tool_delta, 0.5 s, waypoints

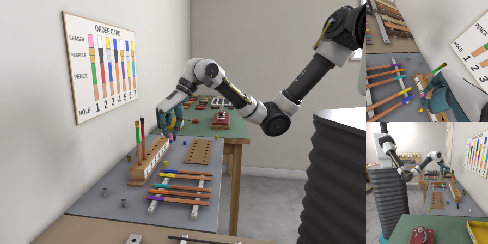R -43 231 719, 0 100 1, -91 1 -41, 2, tips 15 34 124, 16 58 126, 7 44 71, -10 40 63, -22 40 57. Base. Camera 1254, 0 26 97, 100 1 0

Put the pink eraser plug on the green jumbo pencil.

R491581416499500461498t500502499i500498499m500500500r500500500l500500500 B500500500
